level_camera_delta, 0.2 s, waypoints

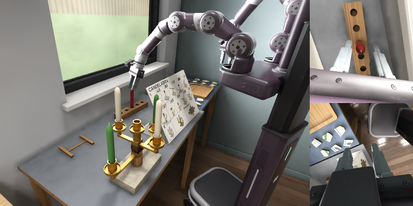R 476 261 1174, 1 100 0, 71 0 -71, 40. L -121 408 1031, -28 94 -19, -57 0 82, 37. Base. Camera 582, 2 44 90, 100 -5 0

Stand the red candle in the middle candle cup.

R500500500 L500526500500500500500 B500500500
